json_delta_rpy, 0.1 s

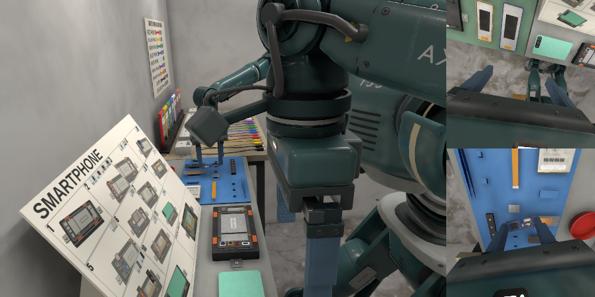R 417 -338 868, 0 -1 -100, 97 24 0, 55. L 301 315 1051, 0 0 -100, 0 -100 0, 110. Base. Camera 368 562 1248, 1 -94 -35, -100 1 -5

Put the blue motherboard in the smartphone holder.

{"right": {"position": {"x": 2.8, "y": 3.4, "z": 0.0}, "rotation": {"roll": 0.1, "pitch": -0.1, "yaw": 9.3}, "grip": 0.45}}
